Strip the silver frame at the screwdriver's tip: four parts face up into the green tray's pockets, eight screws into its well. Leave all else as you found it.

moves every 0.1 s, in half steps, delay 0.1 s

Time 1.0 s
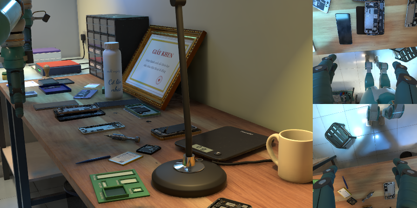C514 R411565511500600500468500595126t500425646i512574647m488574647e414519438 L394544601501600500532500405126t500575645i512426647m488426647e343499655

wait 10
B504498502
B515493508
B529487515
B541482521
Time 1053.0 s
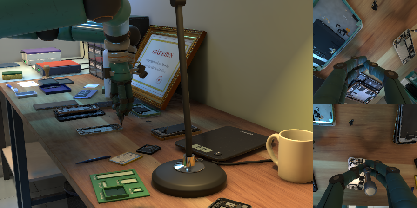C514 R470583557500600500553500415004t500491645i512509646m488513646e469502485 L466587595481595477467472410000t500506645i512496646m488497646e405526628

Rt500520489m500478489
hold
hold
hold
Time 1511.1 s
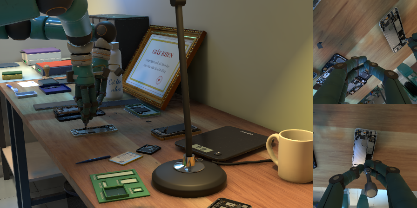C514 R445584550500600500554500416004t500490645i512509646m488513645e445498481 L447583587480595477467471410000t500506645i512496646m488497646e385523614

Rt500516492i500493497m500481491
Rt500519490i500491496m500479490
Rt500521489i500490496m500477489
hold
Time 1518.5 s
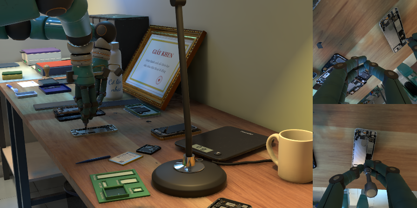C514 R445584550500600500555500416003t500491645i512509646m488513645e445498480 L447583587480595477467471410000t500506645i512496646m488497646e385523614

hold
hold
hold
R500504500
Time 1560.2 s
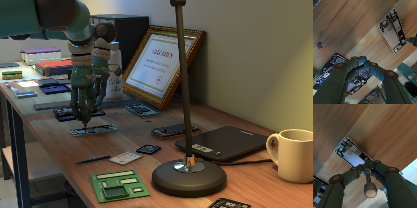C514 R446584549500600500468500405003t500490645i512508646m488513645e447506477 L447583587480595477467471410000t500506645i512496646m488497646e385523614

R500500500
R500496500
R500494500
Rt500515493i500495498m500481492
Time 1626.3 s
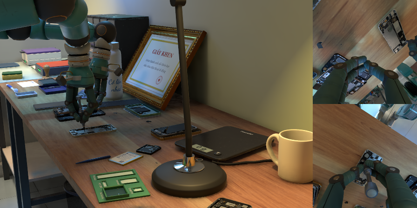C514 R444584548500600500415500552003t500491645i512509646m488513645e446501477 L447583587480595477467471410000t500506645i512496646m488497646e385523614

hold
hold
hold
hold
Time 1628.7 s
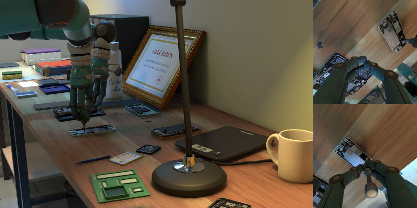C514 R445584549500600500469500405003t500491645i512509646m488513645e447504478 L447583587480595477467471410000t500506645i512496646m488497646e385523614

hold
hold
hold
hold
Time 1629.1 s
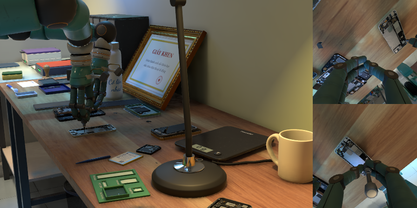C514 R445584549500600500469500405003t500491645i512509646m488513645e447504478 L447583587480595477467471410000t500506645i512496646m488497646e385523614

hold
hold
hold
hold
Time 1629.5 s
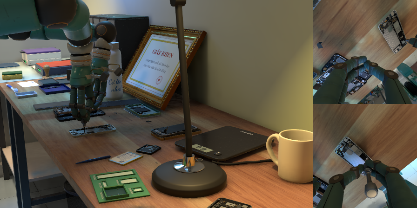C514 R445584549500600500469500405003t500491645i512509646m488513645e447504478 L447583587480595477467471410000t500506645i512496646m488497646e385523614

R500502498
R500500498
R500498500
R500496500
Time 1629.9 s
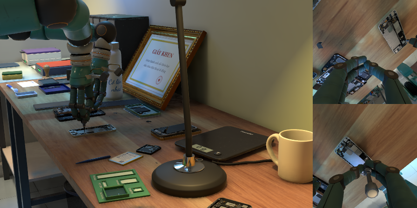C514 R445584549500600499469499405003t500491645i512509646m488513645e447504478 L447583587480595477467471410000t500506645i512496646m488497646e385523614

R500492500t500515492i500494498m500482492
R500488500t500514493i500495498
R500488500500506500500m500483493
R500492500500542500500
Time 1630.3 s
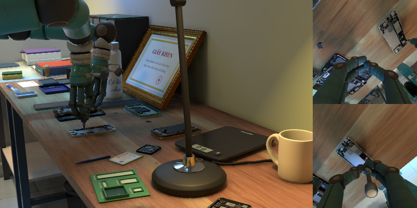C514 R445583549500600499469499405004t500490645i512509646m488513645e447504477 L447583587480595477467471410000t500506645i512496646m488497646e385523614

R500498498502580500500e498488500
R499500496502600500500
R499500496500604500500t500517491i500493497m500481491
R499502494500604500500t500519490i500491496m500479490
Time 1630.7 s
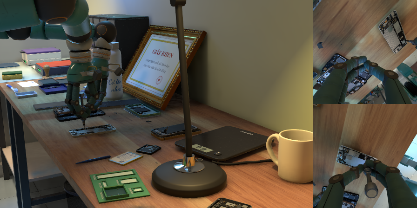C514 R445582548500600500421500438004t500490645i512509646m488513646e446502477 L447583587480595477467471410000t500506645i512496646m488497646e385523614

R497500496500602500500t500521488i500490495m500478489e498490502
R497500496500602500500t500521489
R496498499500604500500i500490496
R496500499500604500500e498490500
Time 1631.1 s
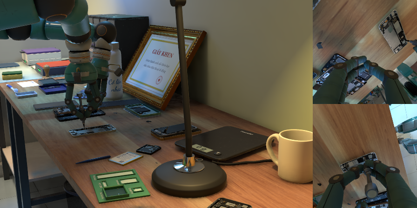C514 R444582548500600500400500500003t500491645i512509646m488513645e446500477 L447583587480595477467471410000t500506645i512496646m488497646e385523614

R496500501500602500500
R496500501500602500500e497488507
R496500501500604500500
R496498503502604500500
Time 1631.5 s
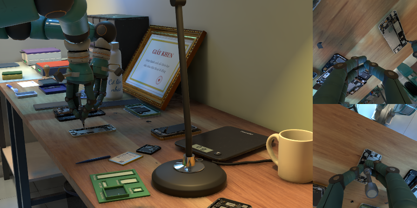C514 R443582547500600499434501575003t500491645i512509646m488513645e445498478 L447583587480595477467471410000t500506645i512496646m488497646e385523614

R496500503502604500500e497488507
R498500502502604500500
R499500504500596500500
R498500502500562502500
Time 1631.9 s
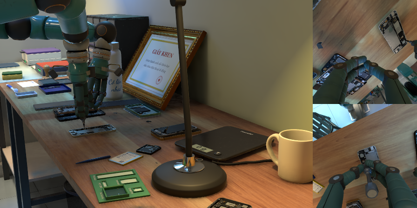C514 R443582548500600500504500600003t500491645i512509646m488513645e445496479 L447583587480595477467471410000t500506645i512496646m488497646e385523614

hold
R500500500500504500500t500518491i500492497m500479491
Rt500514493i500495498m500483492
hold
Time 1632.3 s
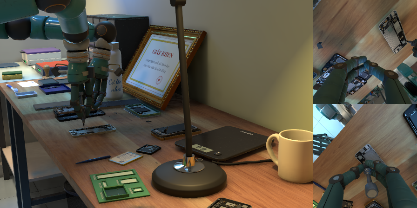C514 R442582548500600500522500597003t500491645i512509646m488513645e445496479 L447583587480595477467471410000t500506645i512496646m488497646e385523614

hold
hold
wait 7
R500500502500544500500e499492504
R501500504500586500500
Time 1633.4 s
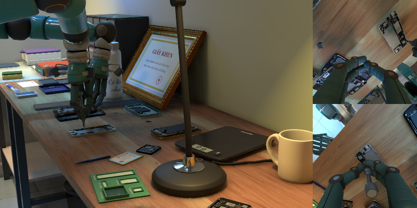C514 R443582549500600500534501594004t500490645i512509646m488513645e445496479 L447583587480595477467471410000t500506645i512496646m488497646e385523614

R501498504500604500500t500515493i500494498m500482492e495488509
R501498504502606500500t500518491i500492497m500480491
R501500504502606500500t500520490i500490496m500479490e493484509
R503502504500604500500t500521489i500490495m500478489
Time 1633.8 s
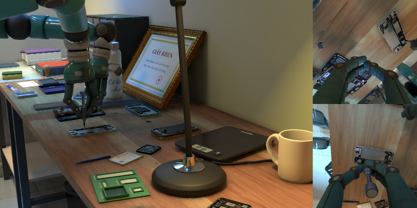C514 R443582549500600500590500544003t500490645i512509646m488513645e444493481 L447583587480595477467471410000t500506645i512496646m488497646e385523614

R505498503500604500500
R504498501500606500500
R504500501502606500500e495488509
R504500501502606500500
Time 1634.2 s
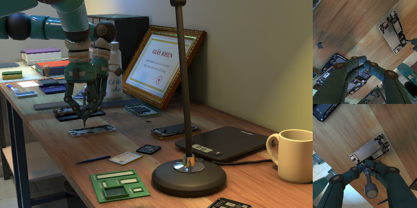C514 R444582550500600500595500468003t500491645i512509646m488513645e443491482 L447583587480595477467471410000t500506645i512496646m488497646e385523614

R504498499500606500500e493482507
R504502497500598500500
R502504500500562500500
R498508498
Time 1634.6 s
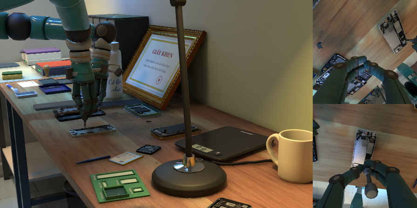C514 R444582550500600500558500419003t500491645i512509646m488513645e442489483 L447583587480595477467471410000t500506645i512496646m488497646e385523614

R498510498500504500500t500518491i500492497m500479491
R498510500t500514493i500495498m500483492
R500508500
hold
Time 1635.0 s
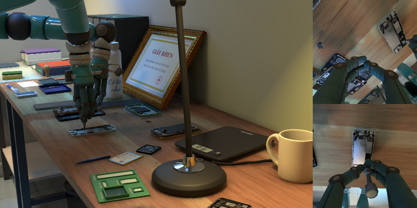C514 R444584550500600500555500416004t500490645i512509646m488513646e442490484 L447583587480595477467471410000t500506645i512496646m488497646e385523614

R500502500
R500504500
hold
Rt500515493i500494498m500482492
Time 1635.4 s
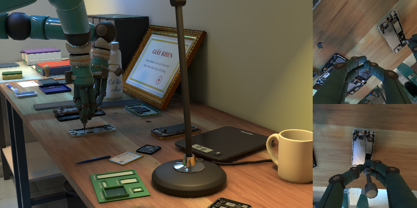C514 R444584550500600500555500416004t500490645i512509646m488513645e442490484 L447583587480595477467471410000t500506645i512496646m488497646e385523614

Rt500518491i500492497m500480491
Rt500520490i500490496m500479490
Rt500521489m500478489
hold
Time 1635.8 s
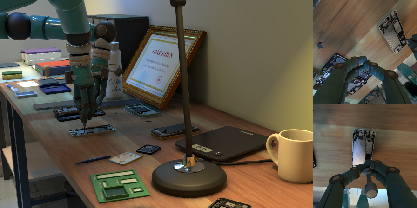C514 R444584550500600500555500416003t500491645i512509646m488513645e442490484 L447583587480595477467471410000t500506645i512496646m488497646e385523614

hold
hold
hold
hold
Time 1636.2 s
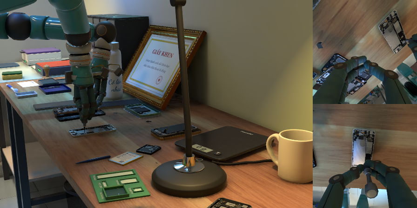C514 R444584550500600500555500416003t500491645i512509646m488513645e442490484 L447583587480595477467471410000t500506645i512496646m488497646e385523614

hold
hold
hold
hold
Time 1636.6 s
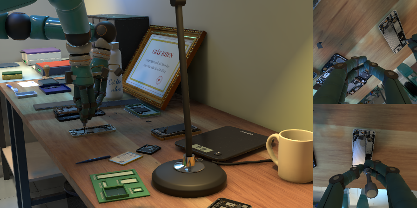C514 R444584550500600500555500416003t500491645i512509646m488513645e442490484 L447583587480595477467471410000t500506645i512496646m488497646e385523614

R498502500500472500500
R498504500500444500500e502506500
R498504500500424500500
R496504501498412500500
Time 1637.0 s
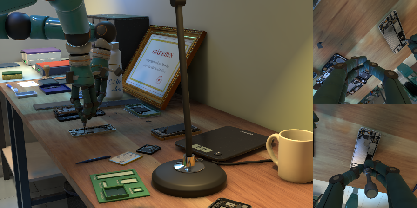C514 R444584550500600500579500439003t500491645i512509646m488513645e443491484 L447583587480595477467471410000t500506645i512496646m488497646e385523614

R496504499498406500500e504512497
R496504499500404500500
R495504497500404500500
R497504496500406500500e505512493
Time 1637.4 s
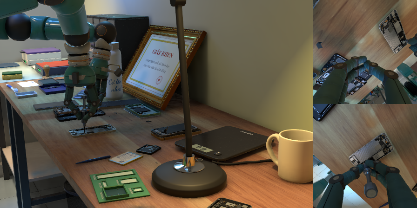C514 R443584550500600500600500495003t500491645i512509646m488513645e444493483 L447583587480595477467471410000t500506645i512496646m488497646e385524614

R497504496498406500500
R497504496498404500500
R497504496500406500500e503508495
R499504494500406500500
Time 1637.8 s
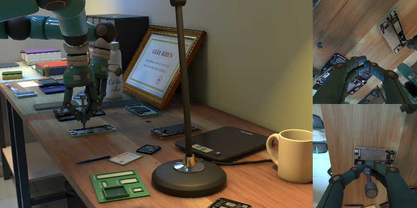C514 R442584549500600500575500566003t500491645i512509646m488513645e444495481 L447583587480595477467471410000t500506645i512496646m488497646e385523614

R499504494498404500500
R499504496498406500500
R501504496500406500500e503510493
R501504496500412500500
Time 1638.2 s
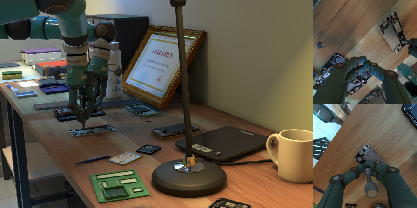C514 R442584548500600500515500599003t500491645i512509646m488513645e445497479 L447583587480595477467471410000t500506645i512496646m488497646e385523614

R501504496498444500500
R502504498498478500500
hold
hold
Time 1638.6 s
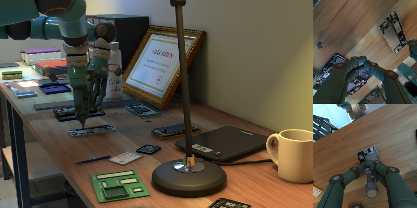C514 R442584548500600500489500599003t500491645i512509646m488513645e445498479 L447583587480595477467471410000t500506645i512496646m488497646e385523614

hold
hold
hold
hold
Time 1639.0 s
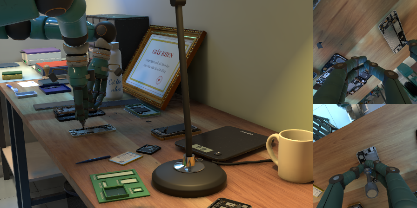C514 R442584548500600500489500599003t500491645i512509646m488513645e445498479 L447583587480595477467471410000t500506645i512496646m488497646e385523614

hold
hold
hold
hold
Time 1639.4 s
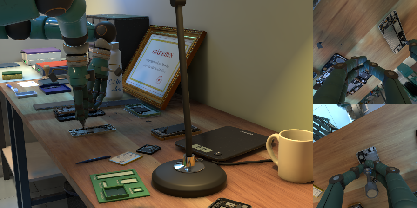C514 R442584548500600500489500599003t500491645i512509646m488513645e445498479 L447583587480595477467471410000t500506645i512496646m488497646e385523614

hold
hold
R502504498500476500500
R502504498500450500500e500500500
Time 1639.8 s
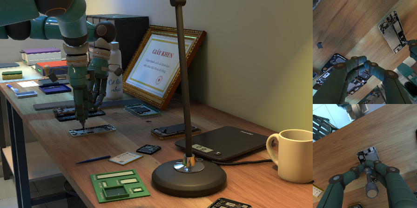C514 R442584548500600500483500599003t500491645i512509646m488513645e445498479 L447583587480595477467471410000t500506645i512496646m488497646e385523614

R504504497500432500500
R504504497500422500500
R505504495498416500500
R504502497498416500500e501504496
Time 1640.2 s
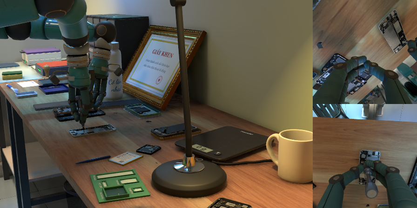C514 R443585548500600500434500575003t500491645i512509646m488513645e446500478 L447583587480595477467471410000t500506645i512496646m488497646e385523614

R504502499500416500500
R504502499500414500500
R504502499500414500500e500504502
R504502499500416500500
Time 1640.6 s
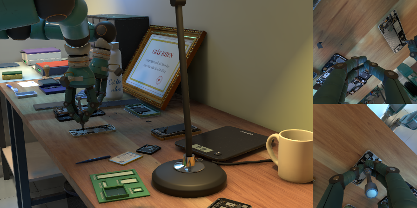C514 R444585547499600500402499522003t500491645i512509646m488513645e446501477 L447583587480595477467471410000t500506645i512496646m488497646e385523614

R502502502500416498500
R502502502498414498500t500518491i500491496m500480491
R503502504498414500500t500520489i500490495m500478490e500502502
R503502504500416500500
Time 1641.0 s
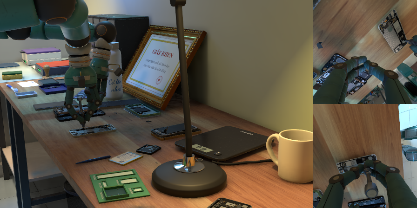C514 R444585548500600500405500468003t500491645i512509646m488513645e446502477 L447583587480595477467471410000t500506645i512496646m488497646e385523614

R502502502500416500500
R500502502500416500500
R501502504498414500500e500506502
R501502504500420500500
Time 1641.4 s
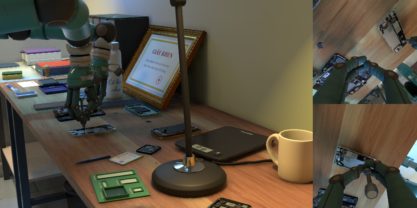C514 R445585548500600500449500414003t500491645i512509645m488513645e447504477 L447583587480595477467471410000t500506645i512496646m488497646e385523614

R500502502500450500500
R500502500t500518491i500492497m500480491
Rt500520489i500490496m500478490
hold
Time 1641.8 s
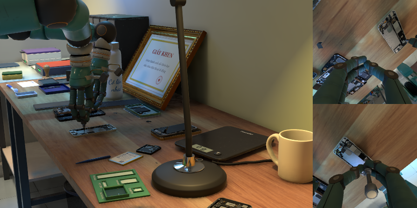C514 R445585549500600500469500405003t500491645i512509646m488513645e447504477 L447583587480595477467471410000t500506645i512496646m488497646e385523614

hold
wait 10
R500496500
R500492500
Rt500518491i500492497m500480491
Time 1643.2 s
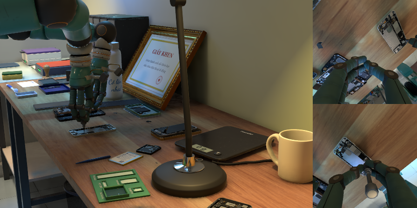C514 R444584549500600500469500405003t500491645i512509646m488513645e447504477 L447583587480595477467471410000t500506645i512496646m488497646e385523614

Rt500514493i500495498m500483492
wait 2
R502500500
R502502500
R500504500
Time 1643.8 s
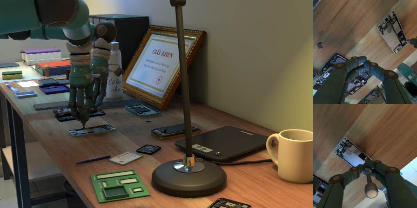C514 R445584549500600500469500405004t500490645i512509646m488513645e447504477 L447583587480595477467471410000t500506645i512496646m488497646e385523614

R500506500
hold
R500504500
hold
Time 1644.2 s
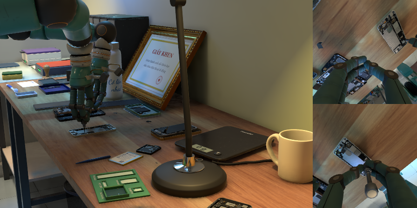C514 R445585549500600500469500405004t500490645i512509646m488513645e447504477 L447583587480595477467471410000t500506645i512496646m488497646e385523614

hold
Rt500516492i500493497m500481492
Rt500515493m500482492
Rt500517491i500492496m500480491
Rt500519490i500490496m500479490
Rt500521489m500478489
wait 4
Rt500520490m500478490
R500496500t500519490m500479490
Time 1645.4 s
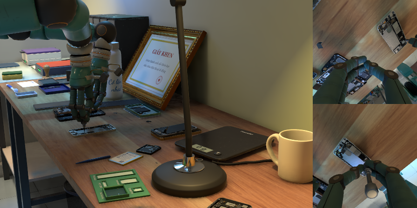C514 R445585549500600500469500405003t500491645i512509646m488513645e447504477 L447583587480595477467471410000t500506645i512496646m488497646e385523614

R500492500t500520489m500478489
Rt500518491i500492497m500480491
Rt500514494i500495498m500483493
R500498502
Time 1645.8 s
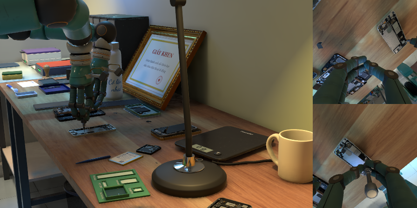C514 R445584549500600500469500405004t500490645i512509646m488513645e447504477 L447583587480595477467471410000t500506645i512496646m488497646e385523614

R501500504
R501502504
Re499494504
R500504500
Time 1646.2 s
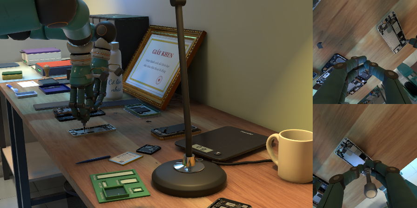C514 R445584549500600500469500405004t500490645i512509646m488513646e447504478 L447583587480595477467471410000t500506645i512496646m488497646e385523614

R500504500
R500506500
Rt500517491i500493497m500481491
Rt500519490i500491496m500479490
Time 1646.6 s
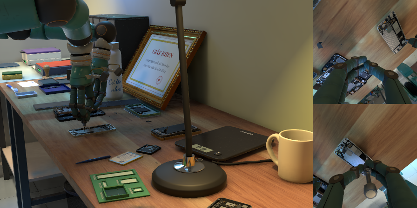C514 R445584549500600500469500405004t500490645i512509646m488513645e446503478 L447583587480595477467471410000t500506645i512496646m488497646e385523614

Rt500521489i500490496m500478490
hold
hold
hold
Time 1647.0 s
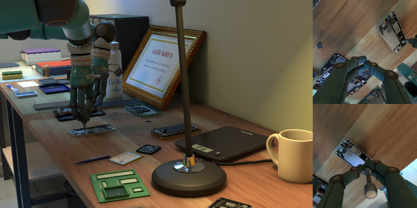C514 R445584549500600500469500405003t500491645i512509646m488513645e446503478 L447583587480595477467471410000t500506645i512496646m488497646e385523614

hold
hold
hold
hold
hold
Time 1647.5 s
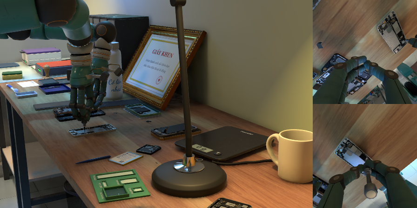C514 R445584549500600500469500405003t500491645i512509646m488513645e446503478 L447583587480595477467471410000t500506645i512496646m488497646e385523614

hold
hold
hold
R500502500
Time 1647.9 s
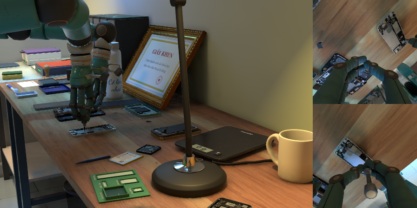C514 R445584549500600500469500405003t500491645i512509646m488513645e446503478 L447583587480595477467471410000t500506645i512496646m488497646e385523614

R500500500
hold
R498500500t500518491i500492497m500479491
Rt500514493i500495498m500482492
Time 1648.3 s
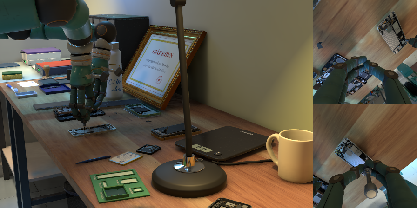C514 R445584549500600500469500405003t500491645i512509646m488513645e446503478 L447583587480595477467471410000t500506645i512496646m488497646e385523614

R500504500
hold
R500506500t500515493i500494498
Rt500518491i500492497m500480491
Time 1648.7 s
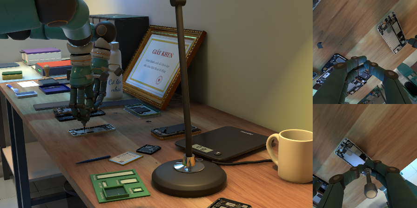C514 R445584550500600500469500405004t500490645i512509646m488513646e446504478 L447583587480595477467471410000t500506645i512496646m488497646e385523614

Rt500520490i500490496m500478490
Rt500521489
hold
hold
